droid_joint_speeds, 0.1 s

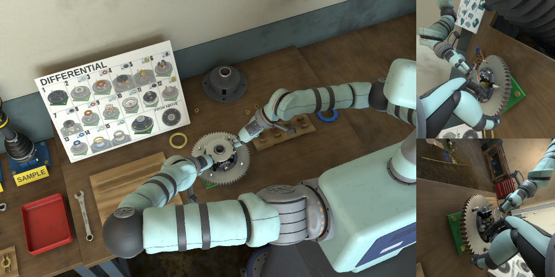R joints 60 15 -66 90 72 -59 -17, 407 149 94, 35 12 -93, -26 96 3, 30, tips 13 13 104, 13 74 106, 5 37 62. L joints 46 96 -80 126 76 -13 -31, 365 304 95, 36 10 -93, -26 97 0, 28, tips 12 -13 104, 12 -71 105, 6 -37 53. Torso joints 294. Base. Camera -170 473 1180, 49 -18 -85, -37 -93 -1

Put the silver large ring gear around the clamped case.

[0.06, 0.16, 0.06, 0.19, 0.12, -0.09, 0.07, 0.61, 0.000, 0.000, 0.000, 0.000, 0.000, 0.000, 0.000, 0.000, 0.000, 0.19, 0.24, -0.15, 0.07, 0.83, 0.05, -0.79, 0.63, 0.000, 0.000, 0.000, 0.000, 0.015, 0.001, 0.000, 0.000, 0.000, 0.001, 0.000, 0.000, 0.00]
